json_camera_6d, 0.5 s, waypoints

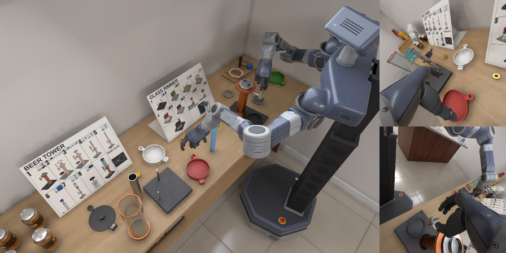R 394 -219 1380, 2 65 76, -26 74 -62, 28, tips 15 25 124, 24 68 126, 6 68 125, -10 40 66, -22 39 60. L 21 87 1277, 0 66 76, 94 -26 22, 96, tips 15 13 123, 24 -105 125, 7 -106 125, -10 -41 66, -22 -39 59. Base. Camera 1196, 0 -65 -76
{"right": {"position": [0.394, -0.219, 1.380], "rotation": [0.964, 0.190, -0.185, -0.264, 0.738, -0.622], "gripper": 0.028, "thumb": [0.015, 0.025, 0.124], "index": [0.024, 0.068, 0.126], "middle": [0.006, 0.068, 0.125], "ring": [-0.010, 0.040, 0.066], "little": [-0.022, 0.039, 0.060]}, "left": {"position": [0.021, 0.087, 1.277], "rotation": [-0.339, -0.711, 0.617, 0.941, -0.255, 0.223], "gripper": 0.096, "thumb": [0.015, 0.013, 0.123], "index": [0.024, -0.105, 0.125], "middle": [0.007, -0.106, 0.125], "ring": [-0.010, -0.041, 0.066], "little": [-0.022, -0.039, 0.059]}, "base": [0.000, 0.000, 0.000]}

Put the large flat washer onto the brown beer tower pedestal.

{"right": {"position": [0.393, -0.225, 1.374], "rotation": [0.964, 0.189, -0.186, -0.265, 0.738, -0.621], "gripper": 0.041, "thumb": [0.015, 0.013, 0.126], "index": [0.024, 0.084, 0.126], "middle": [0.006, 0.076, 0.125], "ring": [-0.010, 0.040, 0.069], "little": [-0.021, 0.039, 0.060]}, "left": {"position": [0.021, 0.087, 1.277], "rotation": [-0.338, -0.711, 0.617, 0.941, -0.255, 0.223], "gripper": 0.096, "thumb": [0.015, 0.013, 0.123], "index": [0.024, -0.106, 0.124], "middle": [0.007, -0.106, 0.125], "ring": [-0.010, -0.041, 0.066], "little": [-0.021, -0.039, 0.059]}, "base": [0.000, 0.000, 0.000]}
